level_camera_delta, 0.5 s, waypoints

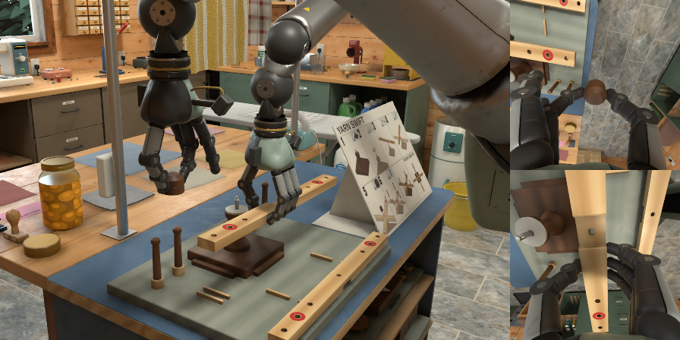R 28 376 920, -2 100 0, 84 1 -55, 30, tips 0 -25 144, 23 23 147, 0 23 146, -23 23 147. L -117 250 732, 0 100 1, -48 1 -88, 27, tips 0 24 145, 23 -79 145, 0 -21 146, -23 -79 145. Base. Camera 548, 0 31 95, 100 -2 0

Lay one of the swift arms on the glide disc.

R465478522500500500485t500523491i500487496m500489496r500488496 L500500500500500500486t500485494i500500500m500523491r500500500 B500500500
